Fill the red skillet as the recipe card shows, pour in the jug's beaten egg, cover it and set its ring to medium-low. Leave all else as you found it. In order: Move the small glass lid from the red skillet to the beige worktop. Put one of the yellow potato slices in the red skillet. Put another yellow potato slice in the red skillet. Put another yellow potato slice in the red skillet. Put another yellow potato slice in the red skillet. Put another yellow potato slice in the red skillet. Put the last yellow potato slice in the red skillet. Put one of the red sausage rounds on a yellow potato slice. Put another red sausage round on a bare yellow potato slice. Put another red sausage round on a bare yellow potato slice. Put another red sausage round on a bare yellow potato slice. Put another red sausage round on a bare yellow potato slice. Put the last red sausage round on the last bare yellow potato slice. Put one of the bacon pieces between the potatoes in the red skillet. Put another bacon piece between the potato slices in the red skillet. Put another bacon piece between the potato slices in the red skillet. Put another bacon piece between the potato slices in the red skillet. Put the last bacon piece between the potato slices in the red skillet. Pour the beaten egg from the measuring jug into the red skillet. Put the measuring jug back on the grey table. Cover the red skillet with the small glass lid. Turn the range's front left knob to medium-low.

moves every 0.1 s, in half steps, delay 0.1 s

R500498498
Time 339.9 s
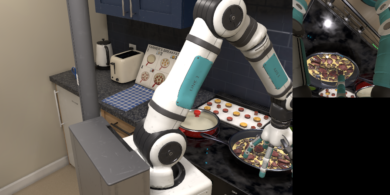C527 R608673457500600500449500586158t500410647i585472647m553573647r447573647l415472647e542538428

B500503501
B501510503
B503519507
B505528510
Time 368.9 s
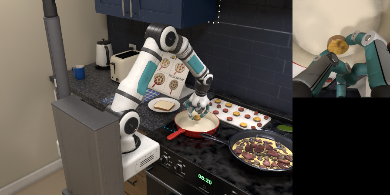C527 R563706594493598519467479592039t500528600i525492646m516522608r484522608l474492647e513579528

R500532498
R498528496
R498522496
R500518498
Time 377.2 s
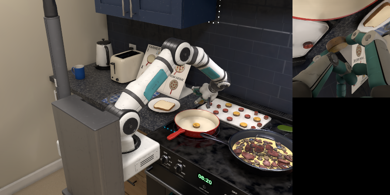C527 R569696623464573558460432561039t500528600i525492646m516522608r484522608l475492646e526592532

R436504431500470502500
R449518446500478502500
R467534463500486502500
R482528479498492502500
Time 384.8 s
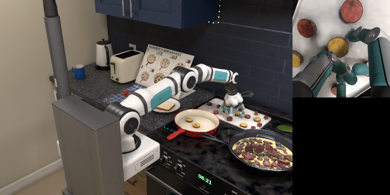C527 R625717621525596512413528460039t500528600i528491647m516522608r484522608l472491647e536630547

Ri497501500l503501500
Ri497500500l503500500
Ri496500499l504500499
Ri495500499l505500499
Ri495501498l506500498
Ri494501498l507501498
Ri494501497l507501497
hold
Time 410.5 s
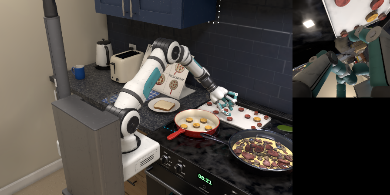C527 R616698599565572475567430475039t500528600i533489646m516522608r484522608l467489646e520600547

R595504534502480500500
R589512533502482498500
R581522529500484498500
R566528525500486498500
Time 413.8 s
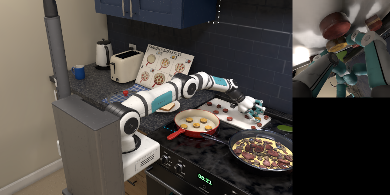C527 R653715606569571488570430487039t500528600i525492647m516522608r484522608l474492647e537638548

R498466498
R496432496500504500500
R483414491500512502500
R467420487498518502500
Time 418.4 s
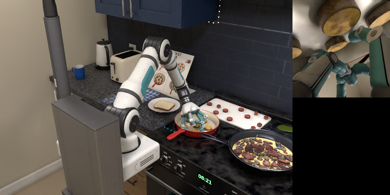C527 R561715575528572437530431435039t500528600i533489645m516522608r484522608l466489646e508597552

hold
Rl501500500
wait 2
R500466496
R502434500502500500500
R513422513512502503500
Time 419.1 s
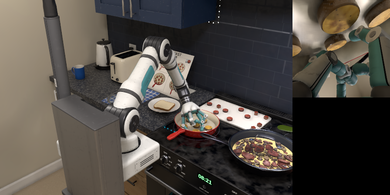C527 R562710576529572437530431434039t500528600i533489647m516522608r484522608l467489646e507593550

R531428530521502508500
R549454552525502512500
R560484567529504514500
R564500573533504515500
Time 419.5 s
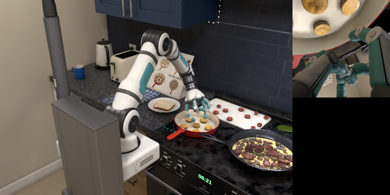C527 R569698585522583449533445424039t500528600i533489647m516522608r484522608l467489646e510590546

R564500573535504515500
R564500573537504513500
R564502573537504513500
R564504573537502513500
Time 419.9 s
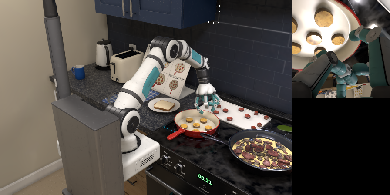C527 R583699603511595472535470411039t500528600i533489647m516522608r484522608l467489646e520600547

R562508571535502513500
R558516567531504511500
R551526560529504510500
R542530551523502508500
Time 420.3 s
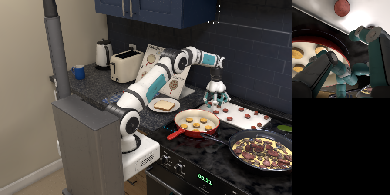C527 R596702620501600496535496406039t500528600i533489647m516522608r484522608l467489646e529617549

R535528539518502504500
R518518521
R504504504504500500500
hold
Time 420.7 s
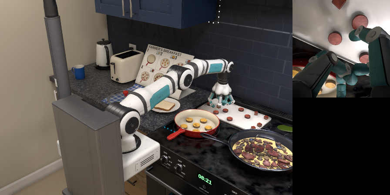C527 R602707627498600506534506406039t500528600i533489647m516522608r484522608l467489646e533630551

hold
Ri496501500l504502500
hold
hold
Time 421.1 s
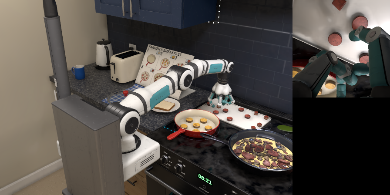C527 R602707627498600506534507406039t500528600i532490647m516522608r484522608l469490646e533630551

Ri498501500
Rl501500500
hold
hold
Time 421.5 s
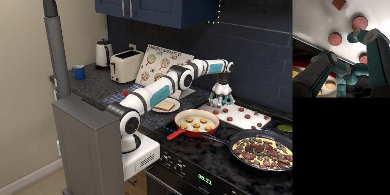C527 R602707627498600506534507406039t500528600i529491647m516522608r484522608l471491646e533630551

hold
hold
R490514495
R481530494
R483534493
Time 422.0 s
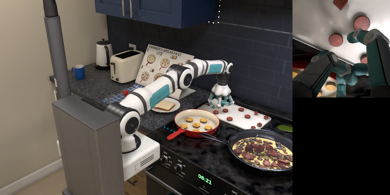C527 R600710627498600506534507406039t500528600i529491647m516522608r484522608l471491646e532628551

R492530495
R496526496
R498520496
R500508498
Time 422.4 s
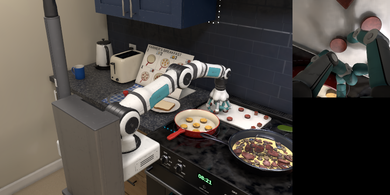C527 R599717627498600506534507406039t500528600i529491647m516522608r484522608l471491646e532629551

R500500496
hold
hold
Ri492502500l508502500
hold
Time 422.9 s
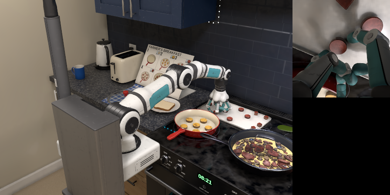C527 R599717627498600506534507406039t500528600i529491647m516522608r484522608l471491646e532629551

hold
hold
Ri496502499l503502500
Ri495502498l505502499
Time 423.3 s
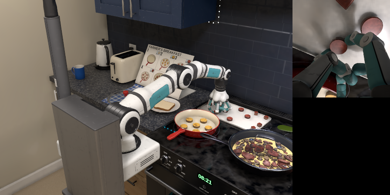C527 R599717627498600506534507406039t500528600i523492647m516522608r484522608l477492647e532629551

Ri494502497l506503498
Ri493502496l507502497
Ri492501496l508501497
Ri492499496l509500496
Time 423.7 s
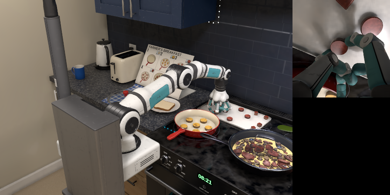C527 R599717627498600506534507406039t500528600i522495646m516522608r484522608l478494647e532629551

hold
hold
R500468498
R498436496
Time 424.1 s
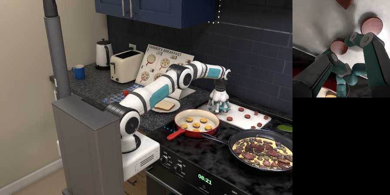C527 R599717627498600506534507406039t500528600i522493646m516522608r484522608l478494647e532629551

R487416491
R475420484500500502500
R458444477
R441474469
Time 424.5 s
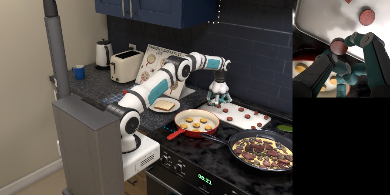C527 R596700625498600507534507406039t500528600i522493646m516522608r484522608l478494647e528611548

R429488464
R420494461
R416496457
R414496455
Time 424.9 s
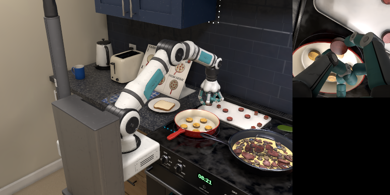C527 R579698617498600507534507406039t500528600i522493646m516522608r484522608l478494647e518592541

R416498457
R422502460
R437512467
R456526476
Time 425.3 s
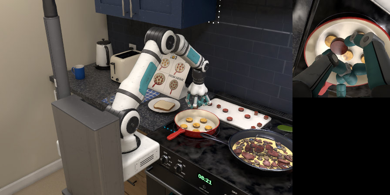C527 R561699609498600507534507406039t500528600i522493646m516522608r484522608l478494647e509581536

R473530486
hold
hold
R500496496
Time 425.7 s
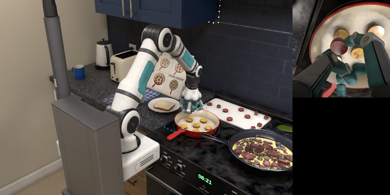C527 R556704607497600507534507406039t500528600i522493646m516522608r484522608l478494647e508581536

R500498496
R500506496
R502522498
R502532498
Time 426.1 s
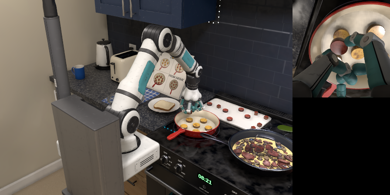C527 R556705606497600507534507406039t500528600i522493646m516522608r484522608l478494647e508581536

R500532498
R500524496
R500520496
R500514498
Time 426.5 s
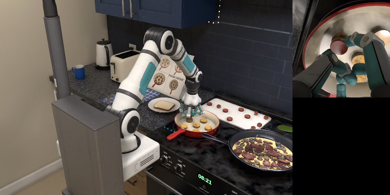C527 R556712606497600506534507406039t500528600i522493646m516522608r484522608l478494647e511585539

R500506498
hold
hold
Ri507498499l492497500
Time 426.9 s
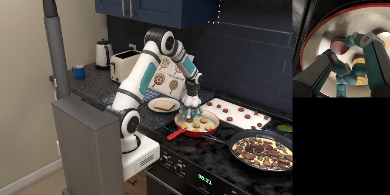C527 R556713606497600507534507406039t500528600i522493646m516522608r484522608l478494647e511585540

Rl493498499
Ri507498499l493498499
Ri507498501l495498500
Ri503499501l498499501
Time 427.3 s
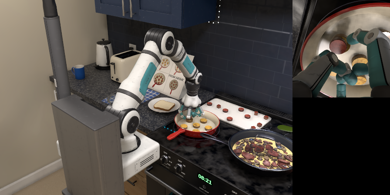C527 R556713606497600507534507406039t500528600i528491645m516522608r484522608l472492646e511585540

Ri500500501
Ri499500501l501500500
Rl501500500
hold
Ri499500500
hold
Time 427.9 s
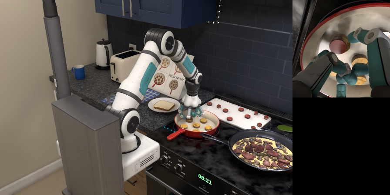C527 R556713606497600507534507406039t500528600i529490646m516522608r484522608l471491647e511585540

hold
R502464498
R508432499502502498500
R537432509504512500500
R568452520506522501500
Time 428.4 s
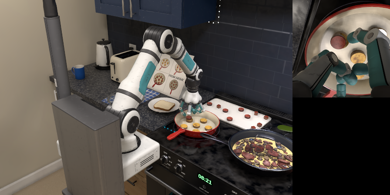C527 R557706607498600507533507406039t500528600i529491646m516522608r484522608l471491647e509582537

R591476528508530503500
R599492532510534503500
R599500532512536501500
R597502532512536499500
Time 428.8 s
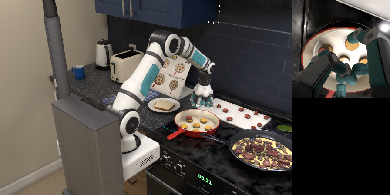C527 R578700614498599514509514401039t500528600i529491646m516522608r484522608l471491647e520591539

R597502532512536497500
R597504534512536497500
R593512532512534497500
R583522529510528497500
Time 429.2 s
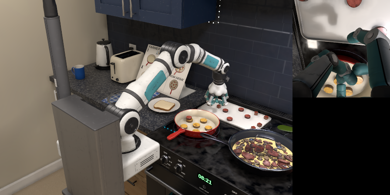C527 R600701622504597522482522404039t500528600i529491646m516522608r484522608l471491647e530607543

R568528522508522497500
R554528518506518496500
R531516509504510496500
hold
